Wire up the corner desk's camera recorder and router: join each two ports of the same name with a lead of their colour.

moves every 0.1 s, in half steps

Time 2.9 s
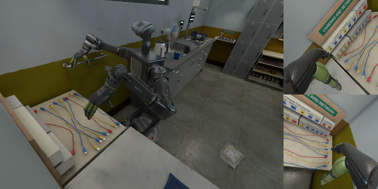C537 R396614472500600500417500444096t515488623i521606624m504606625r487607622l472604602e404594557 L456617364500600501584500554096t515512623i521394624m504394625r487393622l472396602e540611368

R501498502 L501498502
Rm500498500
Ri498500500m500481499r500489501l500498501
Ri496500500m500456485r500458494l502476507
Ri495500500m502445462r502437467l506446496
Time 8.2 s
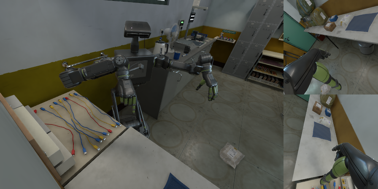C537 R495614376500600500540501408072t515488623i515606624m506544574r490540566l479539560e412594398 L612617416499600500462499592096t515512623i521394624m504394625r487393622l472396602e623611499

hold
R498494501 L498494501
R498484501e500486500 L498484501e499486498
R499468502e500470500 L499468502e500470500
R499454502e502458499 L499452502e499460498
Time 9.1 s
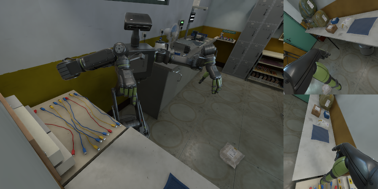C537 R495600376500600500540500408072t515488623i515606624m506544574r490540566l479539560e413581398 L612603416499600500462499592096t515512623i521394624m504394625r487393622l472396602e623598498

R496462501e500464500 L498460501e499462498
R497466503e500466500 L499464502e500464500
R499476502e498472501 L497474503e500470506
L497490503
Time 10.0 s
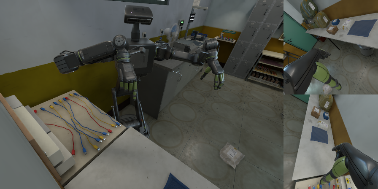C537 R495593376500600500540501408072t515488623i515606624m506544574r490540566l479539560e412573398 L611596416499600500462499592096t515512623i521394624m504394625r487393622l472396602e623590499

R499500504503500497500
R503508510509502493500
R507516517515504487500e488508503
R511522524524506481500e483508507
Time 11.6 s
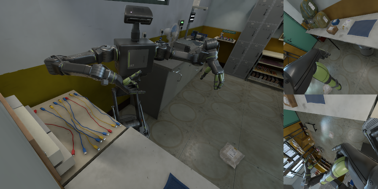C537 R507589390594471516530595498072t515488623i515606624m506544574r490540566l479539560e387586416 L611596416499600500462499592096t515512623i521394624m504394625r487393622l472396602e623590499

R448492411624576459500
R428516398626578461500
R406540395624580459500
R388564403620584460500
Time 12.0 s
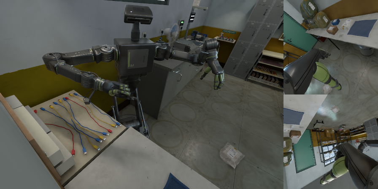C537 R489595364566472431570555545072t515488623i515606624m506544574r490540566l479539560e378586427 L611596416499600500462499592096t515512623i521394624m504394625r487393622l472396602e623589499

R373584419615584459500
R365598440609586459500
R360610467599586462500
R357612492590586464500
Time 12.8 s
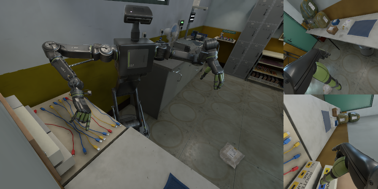C537 R427643360472577443586494449072t515488623i515606624m506544574r490540566l479539560e369576447 L611596416499600500462499592096t515512623i521394624m504394625r487393622l472396602e623589499

R417558559544560488500
R433544556535552490500
R448532550527542492500
R461520540520532497500
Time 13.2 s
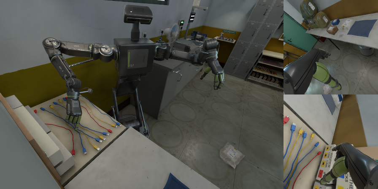C537 R412654373463590477561505421072t515488623i515606624m506544574r490540566l479539560e368573452 L611596416499600500462499592096t515512623i521394624m504394625r487393622l472396602e623589499

R477512527512520499500
R491504513
R499500504502502499500
hold
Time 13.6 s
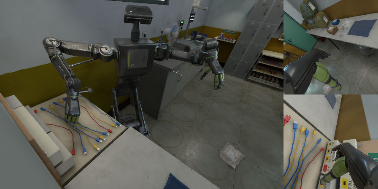C537 R410655376462591483556508417072t515488623i515606624m506544574r490540566l479539560e368572453 L611596416499600500462499592096t515512623i521394624m504394625r487393622l472396602e623589499

hold
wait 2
R501496502
R501494502
hold
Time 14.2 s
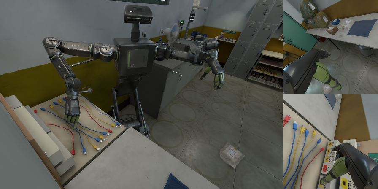C537 R410655376462591483556508418072t515488623i515606624m506544574r490540566l479539560e368572453 L611596416499600500462499592096t515512623i521394624m504394625r487393622l472396602e623589499

hold
hold
R483498515499504502500t500511501i500489501e497498518
R464498527499512504500
R443498541497518505500t500514501i500486501
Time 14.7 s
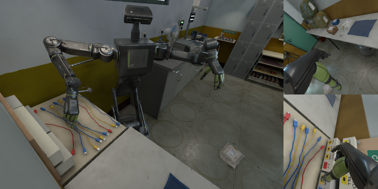C537 R406655378460590484552509415058t515497624i515596625m506544574r490540566l479539560e367571456 L611596415499600500462499592096t515512623i521394624m504394625r487393622l472396602e623589499

R427498552496522507500t500512500i500487500
R420498556496526507500t500513500i500487500
R416498557498528509500t500512500i500488500
R416500557498528509500t500511500i500488500
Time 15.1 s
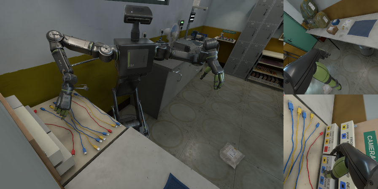C537 R388654390452587490535509407036t515511624i515580625m506544574r490540566l479539560e367565469 L611596416499600500462500592096t515512623i521394624m504394625r487393622l472396602e623589499

R414500557496528509500t500510500i500488500
R414500557496528509500t500509500i500490500e505492563
R414498557498526509500t500509500i500495500
R416500557498526509500t500501499i500497499
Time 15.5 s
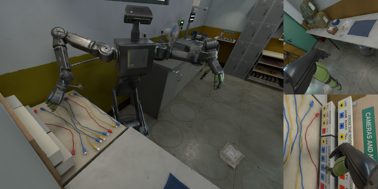C537 R369654402445584499514508401018t515523625i516568625m506544574r490540566l479539560e368562482 L611596416499600500462499592096t515512623i521394624m504394625r487393622l472396602e623589499

R416500557498528509500t501512497i501485496m500500498r500500498l500500498
R414500557496528509500t500504499i500496499m500500501r500500499l500500499
R414500557496528509500t501514497i501489497m500500498r500500498l500500498
R416500557498528509500t499497501i499507502m500500501r500500501l500500501
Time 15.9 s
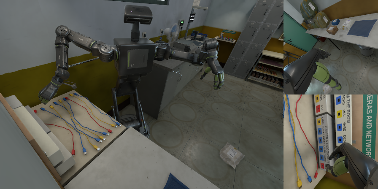C537 R349655415441580509493506400005t516532623i516559623m506543573r490540565l478539559e371562491 L611596416499600500462500592096t515512623i521394624m504394625r487393622l472396602e623589499

R416500555498526509500t500503500i500498500m500500499r500500499l501500500
R416506555498526509500t499493502i499508502m500500502r500500501l501500501
R419516552496528509500m500500501
R439546540496526509500
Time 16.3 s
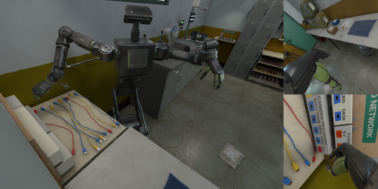C537 R330656427439576520472503404010t515529624i515564625m506543574r490540566l479539559e371565497 L611596416499600500462500592096t515512623i521394624m504394625r487393622l472396602e623589499

R459576526498522507500
R482592509500516506500
R498592501501512504500
R503572497501508502500
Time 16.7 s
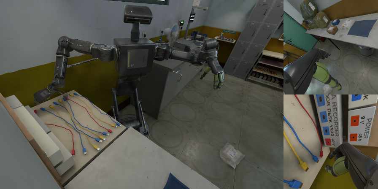C537 R324675431438574528460500409012t515527624i515566625m506544574r490540566l479539559e368581492 L611595416499600500462500592096t515512623i521394624m504394625r487393622l472396602e623589499

R504548499499504502500
R504524501
hold
hold
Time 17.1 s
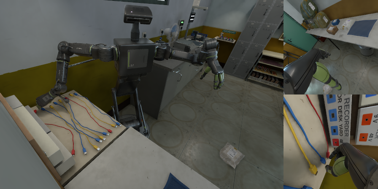C537 R324682431438573528458499409012t515527624i515566625m506544574r490540566l479539559e367587490 L611596416499600500462500592096t515512623i521394624m504394625r487393622l472396602e623589499

hold
R498506501500496500500
R494514500502492499500
R492520500502490499500
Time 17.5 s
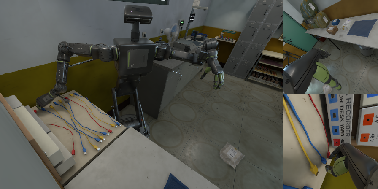C537 R324683431437573527461500408012t515527624i515566625m506544574r490540566l479539559e367588489 L611596416499600500462500592096t515512623i521394624m504394625r487393622l472396602e623589499

R496522501500490500500
R499520502e507528517
R500516500e510536522
R502514499e513538523
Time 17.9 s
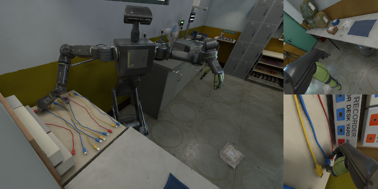C537 R322688431436573524465500407012t515527624i515566625m506544574r490540566l479539559e369594492 L611596416499600500462499592096t515512623i521394624m504394625r487393622l472396602e623590498

R504512499e515538525
R504508499e511526516
R502508501i500501501
Rt502500501i500501501
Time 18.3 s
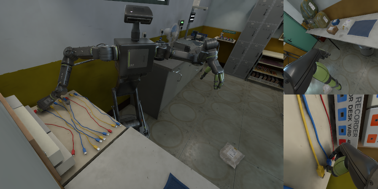C537 R323689431435572524464499407012t514527624i515566625m506544574r490540566l479539559e371599495 L612596416499600500462500592096t515512623i521394624m504394625r487393622l472396602e623589499

hold
R500508500t502505500i501496500
R498502501501502498500t502506500i501495500
R496498501501504498500t502507500i501494500
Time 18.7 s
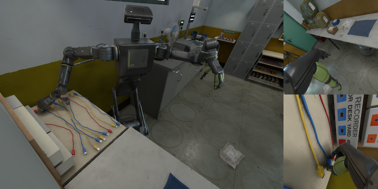C537 R323688431436573525464499407007t514531625i515564626m506543574r490540566l479539559e371599495 L611596416499600500462500592096t515512623i521394624m504394625r487393622l472396602e623589499

R496498501t501505500i501493500
R499498502t501505500i501493500
Rt501507498i501493498
R499496502t502520492i503480491m500500497r500500498l500500498
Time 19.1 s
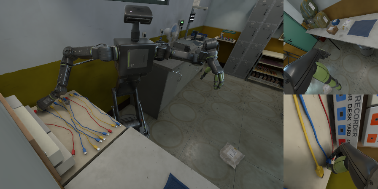C537 R322688431436573525463500407003t515534625i515560626m506543574r490540566l479539559e370598495 L611596416499600500462500592096t515512623i521394624m504394625r487393622l472396602e623589499

R501480504500498500500t504530486i506470485r500500497
R504460505500492500500t502523491i504478491m500500497r500500497l501500497
R511454516500482500500t501515494i502485494m500500497r500500497
R517452524498472501500m500500497r500500497l501501498e513448546
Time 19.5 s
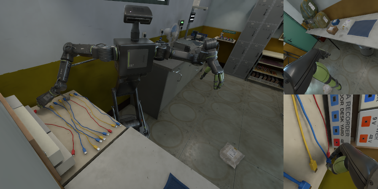C537 R324681433434573519472500404002t515535624i516559625m506544570r490540562l479539556e371592499 L611596416499600500462500592096t515512623i521394624m504394625r487393622l472396602e623589499

R521452530498466501500t502517494i503483494m500500497r500500497l500500498e514436544
R524454526500464500500t502521492i503480492m500500497r500500497l500500498e517436539
R526464518500464500500t503524491i505477490m500500497l500500498e517452533
R524476506498464501500t503527488i505473487m500500497r500501497l500501498e516474529
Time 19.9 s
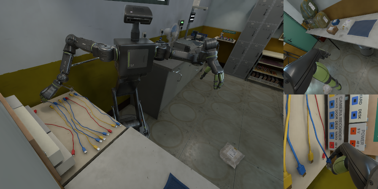C537 R329672437432573500499500400002t515535624i515559625m507544566r490540559l479540553e374579508 L611595416499600500462500592096t515512623i521394624m504394625r487393622l472396602e623590499

R525488493498464501500t503525489i505475488m500500497l500501498e516500527
R527500486500464500500t502522492i504478491m500500497l500501498e512510521
R526504482500466500500t501515495i502485494r500501498e508514514
R522502483500468500500m500501498l500501499e504510507
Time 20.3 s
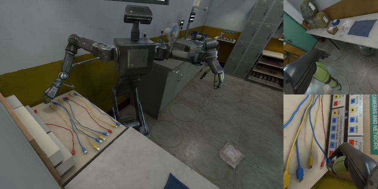C537 R335672434434573483525500403002t515535624i516559625m507544563r490541556l478541551e377579512 L611595416499600500462500592096t515512623i521394624m504394625r487393622l472396602e623589499

R522504481500470500500r499502499e501508502
R520504484500472500500e488490480
R520504484500474500500e473466449
R524504481500470500500e468454430
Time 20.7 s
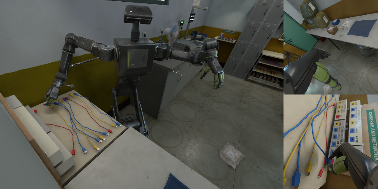C537 R339674430439573469545500411003t515535624i516560625m507545562r490543556l478542551e374577508 L611595416499600500462500592096t515512623i521394624m504394625r487393622l472396602e623589499

R526506476500466500500e471462425
R526506476500464500500
R525506477498464501500
R513510471498466501500
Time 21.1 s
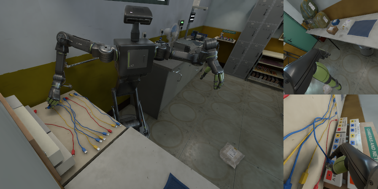C537 R345676424450573454568500426003t515535624i516560625m507545562r490543556l478542551e369571492 L611596416499600500462500592096t515512623i521394624m504394625r487393622l472396602e623590498

R496518464500468500500
R485520463502474499500
R481518468500484500500e492526465
R484510482500492500500e495526491
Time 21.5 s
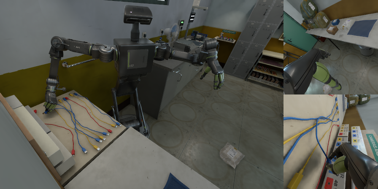C537 R342680416459573446579500439003t515535624i516560625m507545562r490543556l478542551e366575478 L611595416499600500462499592096t515512623i521394624m504394625r487393622l472396602e623590498

hold
hold
hold
hold
R502498499
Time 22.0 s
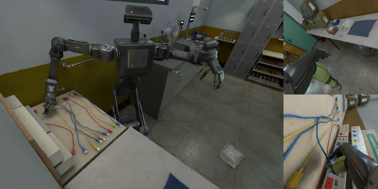C537 R342680416459573446580500439003t515535624i516560625m507545562r490543556l478542551e365576478 L611596416499600500462500592096t515512623i521394624m504394625r487393622l472396602e623589499

R499496496501500502500
R490492486502498501500
R483488478504496501500
R481490476
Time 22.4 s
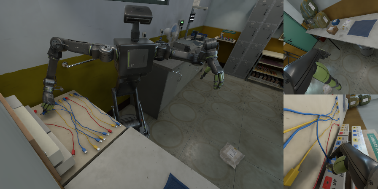C537 R340679413459574447580501441003t515535624i516560625m507545562r490543556l478542551e365575475 L611596416499600500462500592096t515512623i521394624m504394625r487393622l472396602e623589499

R486494481502498499500
R493496491
hold
hold
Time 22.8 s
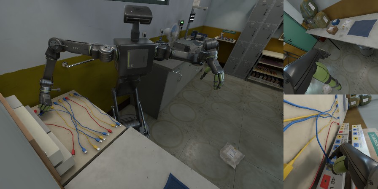C537 R338679411460575447581502441003t515535624i516560625m507545562r490543556l478542551e365575471 L611596416499600500462500592096t515512623i521394624m504394625r487393622l472396602e623589499

R498498499
R495500495t503516495
R496500493
R496500493
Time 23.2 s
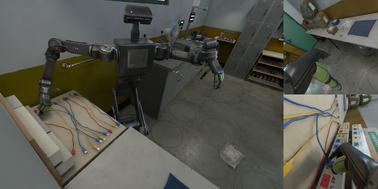C537 R337679410460575447581502441003t515535624i516560625m507545562r490543556l478542551e365576470 L611596416499600500462500592096t515512623i521394624m504394625r487393622l472396602e623589499

R496498493
R496496495
R497496497t502517494i503483494
Rt502521492i504480492
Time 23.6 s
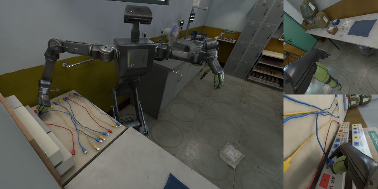C537 R336679409460575447581502441002t516535624i516560625m507545562r490543556l478542551e365577469 L611596416499600500462500592096t515512623i521394624m504394625r487393622l472396602e623589499

Rt502524490i504476490
Rt502527488i504473487
Rt501519493i500480492r500501499
Rt502522491i501477490r500501500
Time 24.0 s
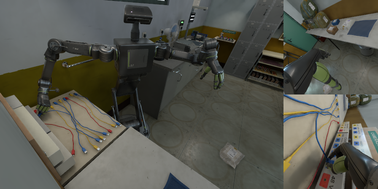C537 R336679408460575447581502441002t516535624i516560625m507545562r490543556l478542551e365577469 L611596416499600500462500592096t515512623i521394624m504394625r487393622l472396602e623589499

R499498498t503526489i504474488
R497498497501500502500t504529487i506471486
R492496494504494505500t504532484i507468483
R490496493507488510500t504534483i506467482e502492468
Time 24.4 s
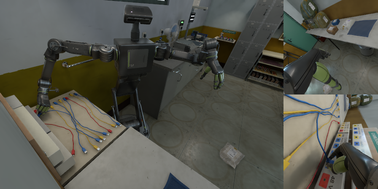C537 R336679408460575447582504443001t516536624i516560625m507545562r490543556l478542551e365576468 L611596416499600500462500592096t515512623i521394624m504394625r487393622l472396602e623589499

R488496493508486512500e503490460
R485496490508486512500t503533484i507466482e505492457
R480496487510482514500e507492459
R477496484511482516500e505498459
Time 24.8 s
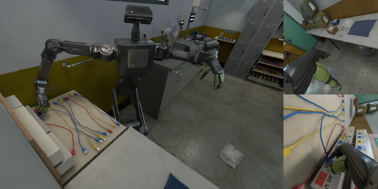C537 R335679407461575447588514455001t520537624i516560625m507545562r490543556l478542551e366574459 L612596416499600500462500592096t515512623i521394624m504394625r487393622l472396602e623589499

R476498482506490513500e505500467
R477498484
hold
R484498488498504501500e503504487
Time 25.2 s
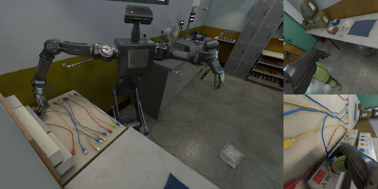C537 R334679406461576448590519460000t522539623i515562626m507545562r490543556l478542551e367574455 L612596416499600500462500592096t515512623i521394624m504394625r487393622l472396602e623589499

R487498489492512494500e504504484
R490498493487524489500e501508487
R493498496484528486500e501508489
R493496498486528485500
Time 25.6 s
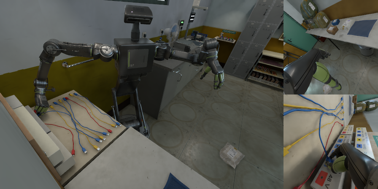C537 R335679407461575448585508448000t519538624i516561626m507545562r490543556l478542551e367575453 L611596416499600500462500592096t515512623i521394624m504394625r487393622l472396602e623589499

R493494496489518491500t502531483e502506491
hold
hold
hold
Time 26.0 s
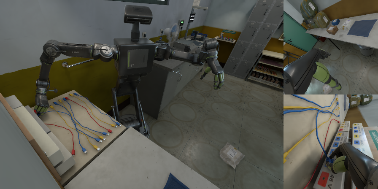C537 R335679407461575447581502442000t518538624i516561626m507545562r490543556l478542551e367575452 L611596416499600500462500592096t515512623i521394624m504394625r487393622l472396602e623589499

R495496497t502517493i503481493
R498498499t500500501i500499500
Rt500498500i499502500
R500496500t500497500i499504500
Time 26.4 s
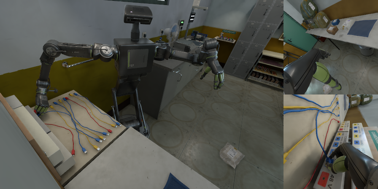C537 R335679407460575447581502442004t518535624i516564626m507545562r490543556l478542551e367575452 L611596416499600500462500592096t515512623i521394624m504394625r487393622l472396602e623589499

R510488512t499492499i499506499m500500502r500499502l500499501e502482501
R522476527500502500500t498491500m500499507r500498505l501497503e502466508
R534466547500506500500t498494500i500501500m500499508r500499504l500499504e503450520
R539464558498514501500i500499500m500499508r500497504l500499503
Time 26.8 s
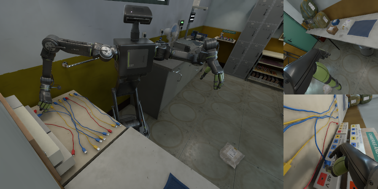C537 R340674414458575449579502438014t516527624i515568625m507544569r490542560l478540554e368568454 L611596416499600500462499592096t515512623i521394624m504394625r487393622l472396602e623589499

R528474555498524501500t499500500i500498500m500499504r500498504l500501504
R512488542500532500500m500500503l501499504
R501498533500536500500m499500502r500500502l501499504
R498500532500538500500r500500502
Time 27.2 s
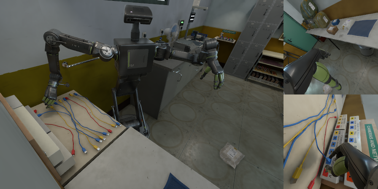C537 R341672424446574460561502421013t516527624i515567625m506543573r490540564l479539559e368561461 L611596416499600500462500592096t515512623i521394624m504394625r487393622l472396602e623589499

R498498532500536500500
R499498534500536500500
R501498533498538501500r500501501
R500496531498538501500
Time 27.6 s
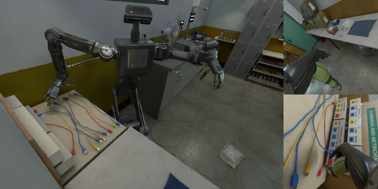C537 R341672431437574477536501407013t516527624i515567625m506543574r490540566l479539560e368560465 L611596416499600500462500592096t515512623i521394624m504394625r487393622l472396602e623589499

R498496532500536500500
R498498532500536500500
R498498532498536501500
R498498530499536502500
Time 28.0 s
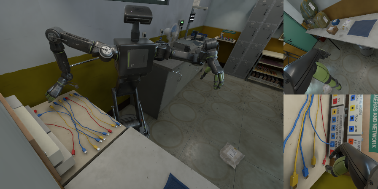C537 R340672439432574494509501400013t516527624i515567625m506543574r490540566l479539560e369559467 L611596416499600500462500592096t515512623i521394624m504394625r487393622l472396602e623589499

R496498530501538502500
R496498530500538500500
R498498530500536500500
R497502528500536500500
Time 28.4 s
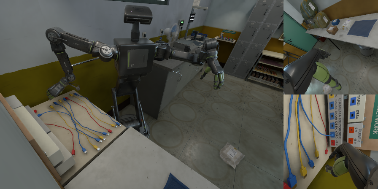C537 R339672446433573514481501402013t516527624i515567625m506543574r490540566l479539560e368559468 L611596416499600500462500592096t515512623i521394624m504394625r487393622l472396602e623589499

R498518521500536500500e495522474
R497532513499534502500e493538452
R497534505501526502500e496540443
R498530501501516502500e499536452
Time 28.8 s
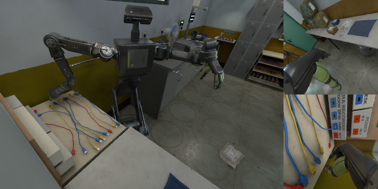C537 R338679449438573528459500409013t516527624i515567625m506543574r490540566l479539560e367566459 L611596416499600500462500592096t515512623i521394624m504394625r487393622l472396602e623590499

R500516500500508500500e501520473
R500504500
hold
R502498501
